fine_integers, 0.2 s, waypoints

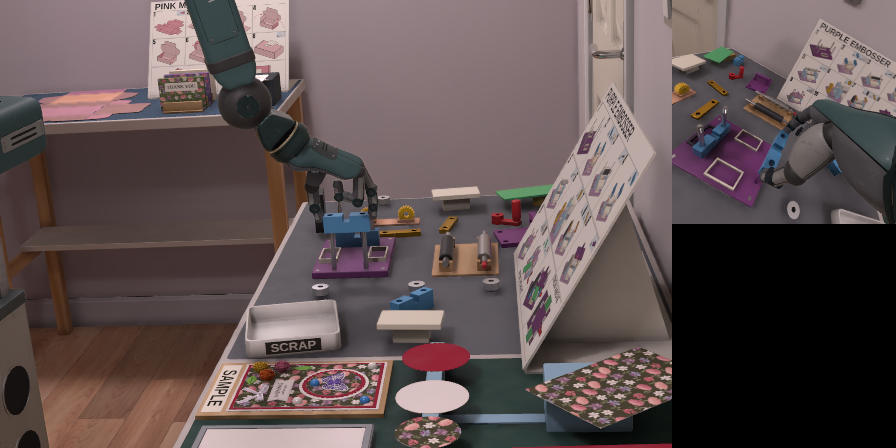R 318 -471 102, 29 0 -96, 10 -99 3, 43, tips 15 8 124, 16 87 126, 6 45 63. Base. Camera -1245 -876 591, 92 25 -30, 24 -97 -8
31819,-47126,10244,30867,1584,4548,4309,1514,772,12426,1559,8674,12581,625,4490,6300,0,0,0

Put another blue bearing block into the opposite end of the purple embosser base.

31808,-47148,10228,30859,1586,4549,2769,1659,3312,12134,1715,6247,12359,627,4499,6302,4,0,2
